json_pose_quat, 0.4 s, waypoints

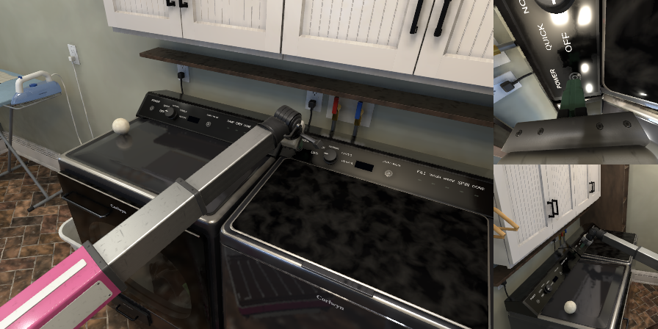R 902 572 1042, 44 44 -78, -55 -55 -62, 0. Camera 441 -395 1639, 23 81 -55, 96 -26 1
{"arm": {"position": [0.902, 0.572, 1.042], "rotation": [0.303, -0.873, 0.362, -0.126], "gripper": 0.000}}

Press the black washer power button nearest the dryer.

{"arm": {"position": [0.916, 0.585, 1.021], "rotation": [0.303, -0.873, 0.362, -0.127]}}
